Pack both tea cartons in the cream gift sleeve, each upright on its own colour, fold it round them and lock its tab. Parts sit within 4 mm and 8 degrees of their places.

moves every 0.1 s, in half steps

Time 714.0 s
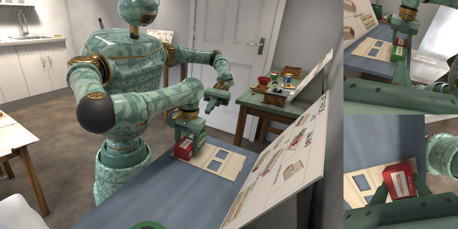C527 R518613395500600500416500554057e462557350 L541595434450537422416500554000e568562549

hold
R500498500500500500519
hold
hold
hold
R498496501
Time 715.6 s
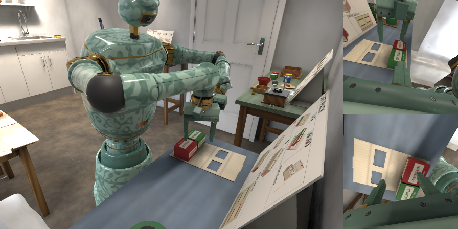C527 R529601393500600500400500498076e469545354 L535597426450537422416500554000e571562539

R539502490499434498500 L477504471
R539506490499434498500 L479506474
R537512491500434500500 L482504477
R537518489500436500500 L485504480
R535518490502438499500 L487502484500500500500
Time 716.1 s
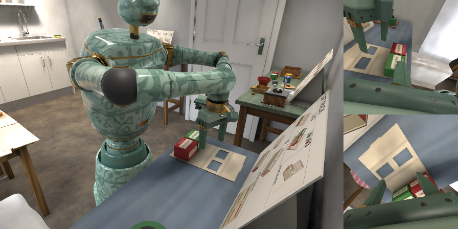C527 R540604390499600500420499440076e476543359 L529598419450537422416500554000e573561530

R529516492501444497500 L488502487
R521512493499458498500 L492500492
R514508497499474498500 L496500495
R506502498500488500500
hold
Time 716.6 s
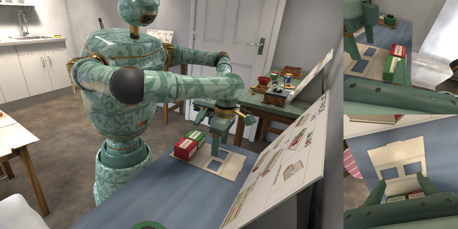C527 R546607388500600500445500416076e479544362 L528599416450537422416500554000e573561527

L498498501
hold
R501500502499500498466 L498500501
R499508503 L497504499
R498518501500500500500 L496508495
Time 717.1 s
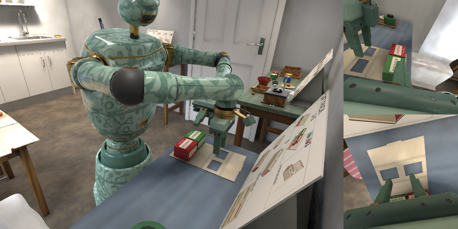C527 R546608389500600500446500416042e479544361 L527599416450537422416500554000e573561527

R498530501 L493514494
R498538501 L492520492
R498536501 L496520495
R498530501e502526499 L497516497
R498522501 L497510499
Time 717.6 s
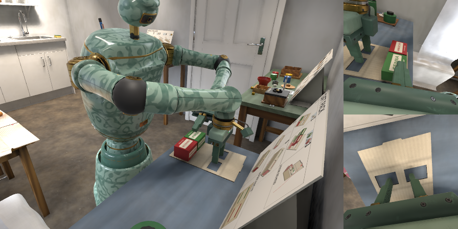C527 R546618388500600500446500416042e480550361 L526604414450537422416500554000e573564525

R498512501 L498506501
hold
L500506500
R498504501
hold
hold
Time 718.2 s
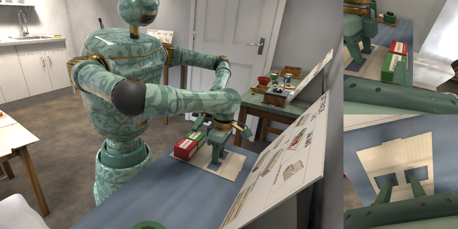C527 R546618388501600500445500416042e479551361 L526604414450537422416500554000e572565525

R498500501 L501508502
R498498501 L501510502
hold
hold
hold
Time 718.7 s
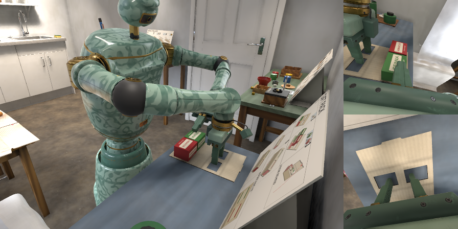C527 R545618388500600500446500416042e479551361 L526604414450536422416500554000e572566525

R500498500500500500494
hold
R500500500500500500494
hold
R500500500500500500494
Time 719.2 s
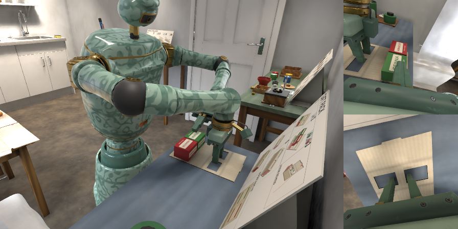C527 R546618388500600500446500416024e479551361 L526604414450536422416500554000e572566525

hold
R500498500500500500494
hold
R501498502500500500494
hold
hold
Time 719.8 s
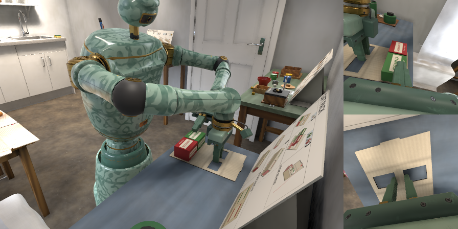C527 R546618388500600500446500416019e480551361 L526604414450536422416500554000e572566525

hold
R500498500500500500500
R500494500499500498500
R498486501498500494500
R497478503494500492500
R493470505494500490500
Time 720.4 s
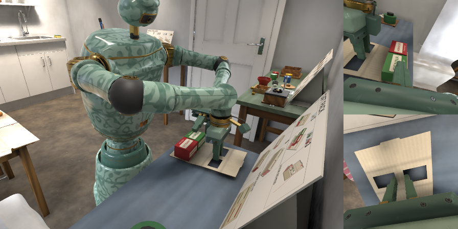C527 R545615389506600496446500416019e478550360 L526604414450536422416500554000e572566525

R490460508492500486500 L499510503
R485456511491500484500
R480456515489500485500
R476460516489500485500
R473464520491502482500
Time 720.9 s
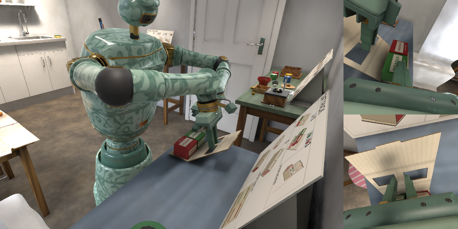C527 R541604391523596485446500416019e472543356 L526604414449536422416500554000e572566525

R472468520491502484500
R472474520492500486500
R476480516493500488500
R483488511494500492500
R490492508
